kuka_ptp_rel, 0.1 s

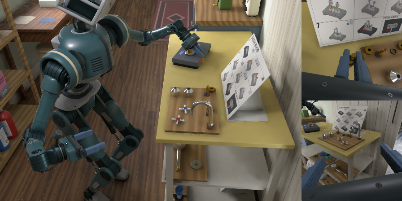R joints -14 34 51 105 124 -93 105, 333 -399 183, 52 85 -7, 84 -50 23, 110. L joints 5 59 14 120 -124 71 15, 492 399 170, 77 -8 -64, -10 -100 0, 11. Torso joints 338. Base. Camera 899 -1010 952, -37 71 -60, 90 44 -5

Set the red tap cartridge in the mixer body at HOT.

L: PTP_REL {A1 -3.33, A2 -0.94, A3 5.45, A4 -0.85, A5 1.47, A6 0.94, A7 -2.76}
L: GRIP(0.0)
